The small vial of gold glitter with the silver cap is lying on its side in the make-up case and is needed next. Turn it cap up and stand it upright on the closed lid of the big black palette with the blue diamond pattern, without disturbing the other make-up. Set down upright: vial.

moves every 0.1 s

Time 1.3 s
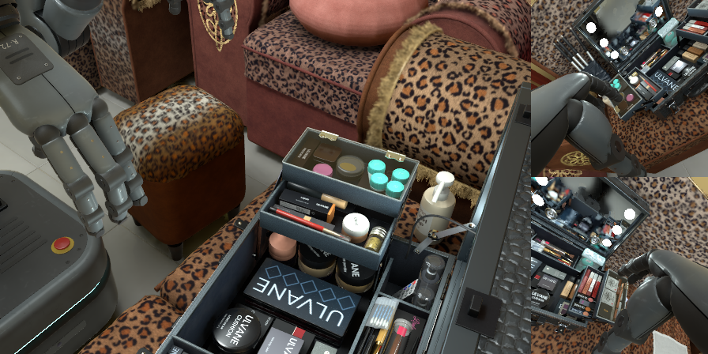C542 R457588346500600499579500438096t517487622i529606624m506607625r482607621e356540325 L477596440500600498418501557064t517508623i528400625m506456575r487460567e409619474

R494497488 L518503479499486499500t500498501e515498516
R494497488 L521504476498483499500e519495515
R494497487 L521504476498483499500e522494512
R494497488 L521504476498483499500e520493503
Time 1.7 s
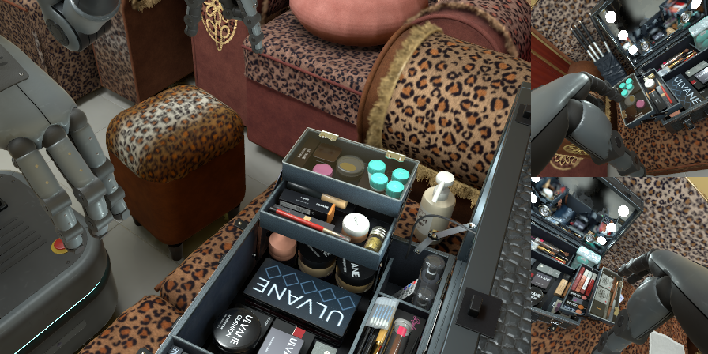C542 R455587341500600499579500438096t517487622i529606624m506607625r482607621e352540323 L486598430501600497406502535063t517507624i528400625m506456575r487460567e417617480

R493497487 L522503475497482499500e516494490
R493497487 L522503475497482499500
R494497487 L521504475498483498500e513493481
R494497489 L521504475498483498500e516491485
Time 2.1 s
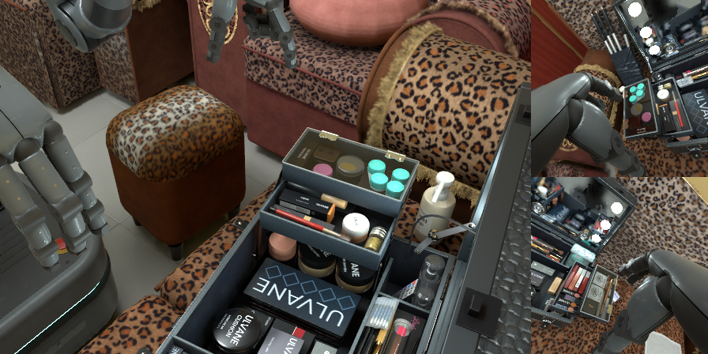C542 R452586335500600499579500438096t517487622i529606624m506607625r482607621e348539322 L495599418504600494400504508062t517507624i528400625m506456575r487460567e424614474

R494497490 L522504476498483499500e519488486
R496498493 L522503476498483499500e517487481
L521504475498482499500e513487476
R500500499 L521504474498482499500e515485478
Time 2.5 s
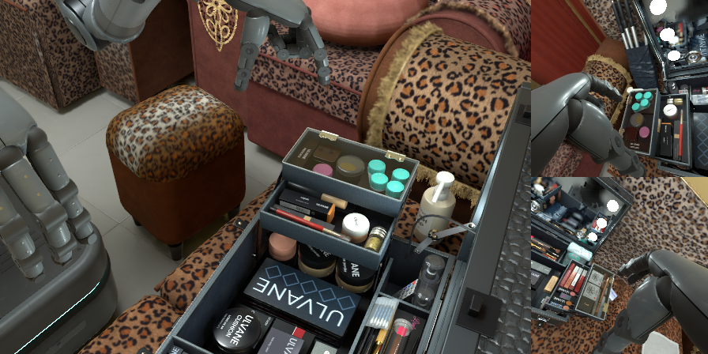C542 R450585333500600499579500438096t517487622i529606624m506607625r482607621e345539322 L505601407506600493402505481062t517507624i528400625m506456575r487460567e431608465

L521504475498483499500e519482482
L522503477498483498500e517481479
L521503477498483498500
L521504475497483499500
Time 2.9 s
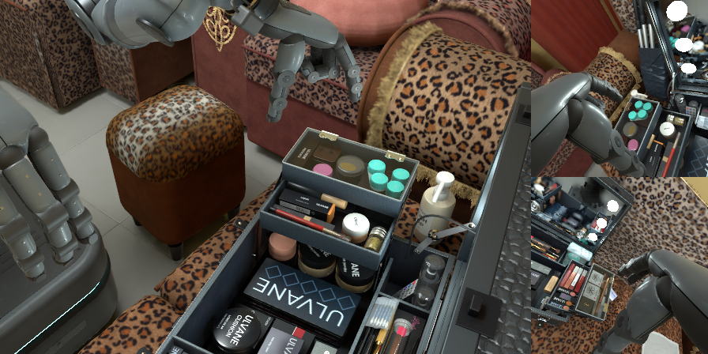C542 R450585333500600499579500438096t517487622i529606624m506607625r482607621e345539322 L514602396510599493410506456062t517507624i528400625m506456575r487460567e438600455

L521504475498483499500
L521504475498483499500
L521504476498483499500
L517503480498486499500
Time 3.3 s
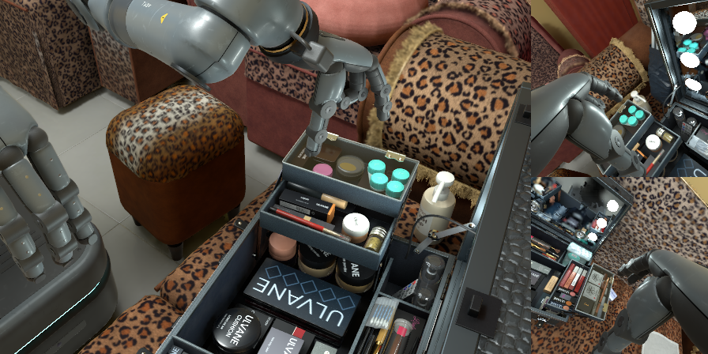C542 R450585333500600499579500438096t517487622i529606624m506607625r482607621e345539322 L523604386513599493425505435062t517507624i528400625m506456575r487460567e442586441

L512502486498490499500
L506501493499495500500
hold
L500500500
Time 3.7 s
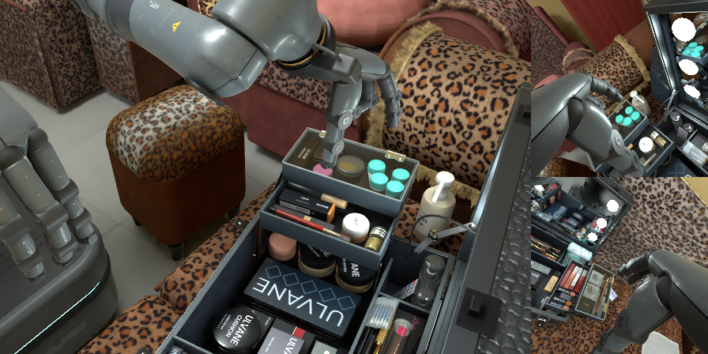C542 R450585333500600499579500438096t517487622i529606624m506607625r482607621e345539322 L526604383513599493429505430062t517507624i528400625m506456575r487460567e443578435

L500501500
hold
hold
R500501500 L500501500
R500506500e500506500 L500506500e501507501
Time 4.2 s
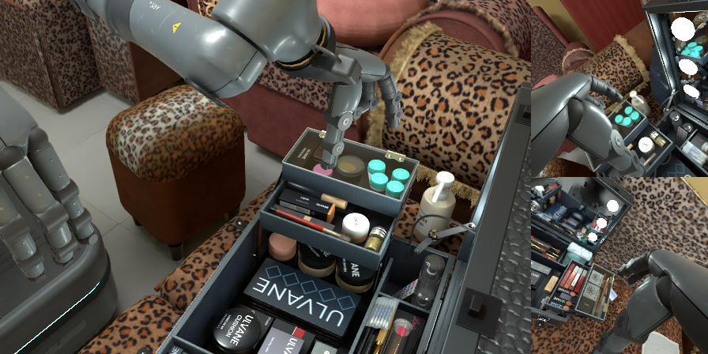C542 R450585333500600499579500438096t517487622i529606624m506607625r482607621e345539322 L526604383514599493429505430062t517507624i528400625m506456575r487460567e443578435

R500513500e500514500 L500513500e501515501
R500519500e500520500 L500519501e500520501
R500523500e500521500 L500523500e499521501
R500526500e500522500 L500526500e499522501
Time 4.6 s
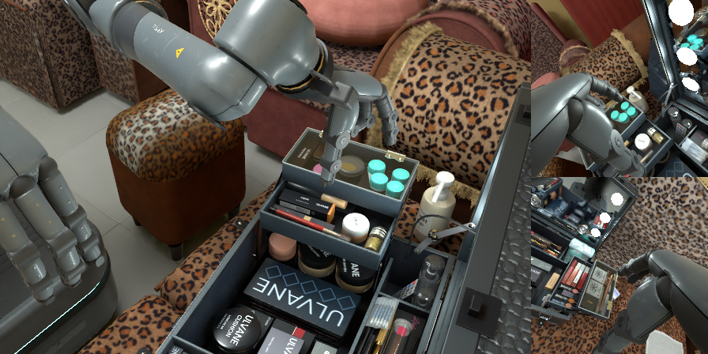C542 R450593333500600499579500438096t517487622i529606623m506607625r482607621e345546322 L526612383513599493429505430062t517507624i528400625m506456575r487460567e443586435

R500525500e500523500 L500525500e499523500
R500521500e500522500 L500521500e500522500
R499520500e500522500 L500520500e500522500
R499521500e500522500 L500521500e500522500
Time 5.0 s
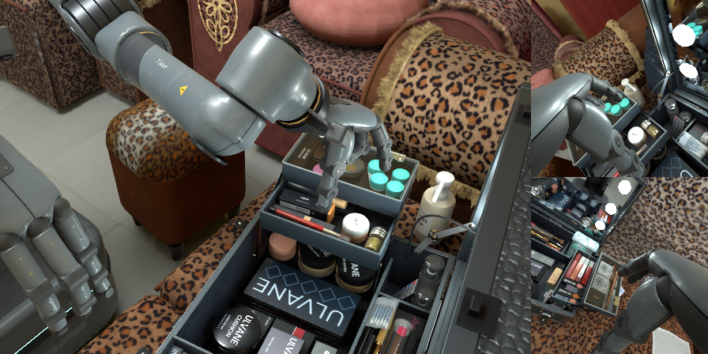C542 R450604333500600499579500438096t517487622i529606623m506607625r482607621e345556322 L526623383513599493429505430062t517507624i528400625m506456575r487460567e443596435

R500523500e500523500 L500523500e500523500
R500522500e500522500 L500522500e500522500
R500522501e500522500 L500521500e500522500
R500521501e500522500 L500520500e500522500
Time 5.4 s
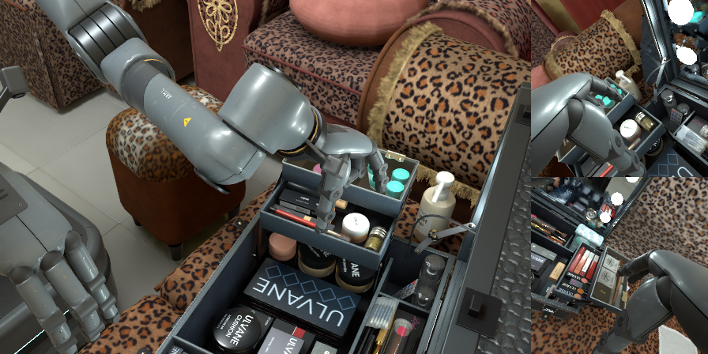C542 R450614333500600499579500438096t517487622i529606623m506607625r482607621e345566322 L526632383513599493429505430062t517507624i528400625m506456575r487460567e443606435

R500522500e500523500 L500522500e500523500
R500522500e500522500 L500523500e500523501
R500520500e500521500 L500520500e500522500
R500514500e500519500 L500514501e501519500
